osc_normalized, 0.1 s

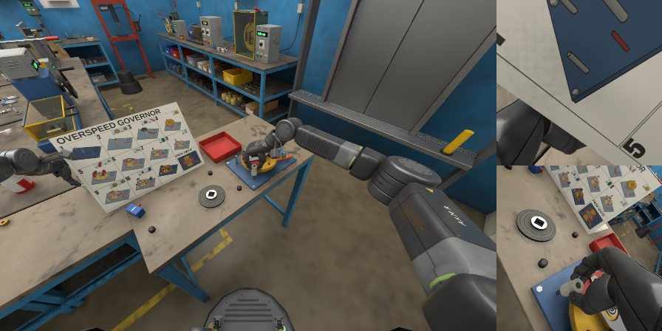R 551 -24 92, 2 1 -100, 33 94 1, 15, tips 14 31 124, 24 61 126, 6 61 126, -10 43 56, -22 42 51. L 500 674 72, 0 0 -100, -91 -41 0, 36, tips 15 -21 124, 24 -72 125, 7 -72 125, -10 -40 66, -21 -39 59. Base. Head 0 45. Camera 73 3 578, 71 0 -71, 0 -100 0

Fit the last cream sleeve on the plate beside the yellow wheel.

[-0.001, 0.003, -0.060, 0.000, 0.000, 0.000, 0.99, 0.000, 0.000, 0.000, 0.000, 0.000, 0.000, 0.000, 0.000, 0.000, 0.000, 0.000, 0.000, 0.000, 0.000, 0.000, -0.003, 0.001, -0.039, 0.000, 0.000, 0.000, 0.25, 0.000, 0.000, 0.000, 0.000, 0.000, 0.000, 0.000, 0.000, 0.000, 0.000, 0.000, 0.000, 0.000, 0.000, 0.000, 0.000, 0.000, 0.000, 0.000, 0.000]
